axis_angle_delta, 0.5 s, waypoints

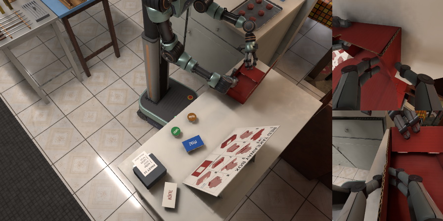R 435 3 868, -1 78 -62, 100 1 -1, 0, tips 0 -7 144, 12 7 146, -12 6 145. L 500 123 902, 53 -55 -65, 31 84 -45, 32, tips 0 24 145, 12 -25 146, -12 -24 146. Base. Camera 587 -953 2024, -27 41 -87, 83 56 1

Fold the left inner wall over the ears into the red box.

right position: -0.1 0.1 -0.5; rotation: 0.00 0.90 0.44 0.7; thumb: 0.0 3.0 -2.0; index: 0.0 -2.8 -1.8; middle: 0.0 -2.2 -1.1
left position: 1.2 -0.1 -1.3; rotation: 0.72 0.69 -0.10 11.2; gripper: 2.8; thumb: 0.0 0.0 0.0; index: 0.0 0.5 -0.1; middle: 0.0 0.1 0.0
base: 0.0 0.0 0.0
